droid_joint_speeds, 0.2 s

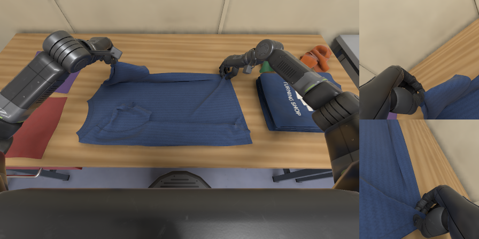R joints 60 37 -62 63 86 -53 -38, 599 -224 814, 1 1 -100, 64 77 1, 2, tips 16 43 121, 21 59 124, 4 61 124, -12 59 122, -28 61 109. L joints 45 51 -41 116 30 -74 48, 532 249 966, 26 0 -97, -97 0 -26, 0, tips 16 -49 121, 21 -57 126, 4 -50 123, -12 -48 122, -28 -51 109. Torso joints 302. Base. Head 0 60. Camera 73 1 1374, 47 0 -88, 0 -100 0

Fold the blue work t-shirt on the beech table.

[0.00, -0.02, 0.00, -0.03, 0.00, 0.00, -0.01, 1.00, 0.004, 0.037, -0.013, -0.002, -0.015, -0.003, -0.001, -0.020, -0.002, 0.000, -0.009, 0.000, -0.001, -0.006, 0.000, 0.00, 0.00, 0.00, 0.00, 0.00, 0.00, 0.00, 1.00, 0.000, 0.000, 0.000, 0.000, 0.000, 0.000, 0.000, 0.000, 0.000, 0.000, 0.000, 0.000, 0.000, 0.000, 0.000, 0.000, 0.000, 0.000, 0.00, 0.00, 0.00]
